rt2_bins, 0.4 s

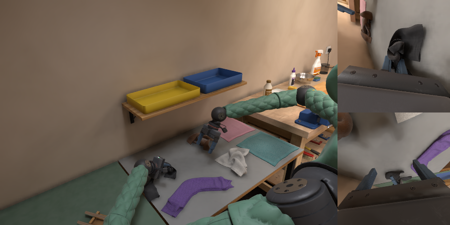R 740 -71 104, 5 50 -87, -100 9 0, 100. L 809 152 29, 21 -81 -54, -14 53 -84, 12. Camera -49 678 856, 75 -50 -43, -57 -82 -6

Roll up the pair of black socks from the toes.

0 128 128 128 128 128 128 22 128 128 128 128 128 128 240
